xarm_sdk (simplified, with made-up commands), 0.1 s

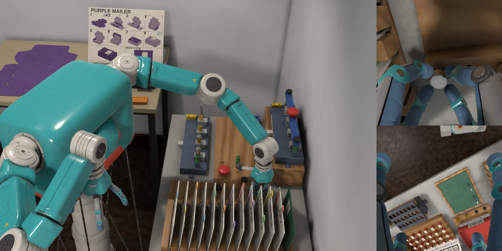R 282 -248 401, 0 0 -100, 79 62 0, 126, tips 0 -73 123, 72 0 123, 0 72 123, -72 0 123. L 572 335 59, 0 1 -100, -87 50 0, 24, tips 0 18 123, 19 0 123, 0 -19 123, -18 0 124. Base. Camera 896 -935 1388, -35 70 -62, 89 45 1
right.set_servo_cartesian([282.5, -248.3, 401.1, 179.8, -0.2, 128.3])
right.set_gripper_position(850)
right.move_thumb(0.0, -72.6, 123.2)
right.move_index(72.4, 0.0, 123.3)
right.move_middle(0.0, 72.4, 123.3)
right.move_ring(-72.4, 0.0, 123.3)
left.set_servo_cartesian([572.1, 335.4, 58.5, -179.9, 0.4, -119.8])
left.set_gripper_position(160)
left.move_thumb(0.0, 18.1, 123.1)
left.move_index(18.5, 0.0, 123.0)
left.move_middle(0.0, -19.0, 123.2)
left.move_ring(-17.8, 0.0, 123.6)
base.move(0.0, 0.0, 0.0)

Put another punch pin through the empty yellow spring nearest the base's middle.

right.set_servo_cartesian([282.2, -248.3, 401.2, 179.8, -0.2, 128.3])
left.set_servo_cartesian([572.9, 335.4, 53.0, -179.8, 0.4, -119.7])
left.set_gripper_position(101)
left.move_thumb(0.0, 13.1, 123.1)
left.move_index(13.5, 0.0, 123.0)
left.move_middle(0.0, -14.0, 123.2)
left.move_ring(-11.8, 0.0, 123.6)
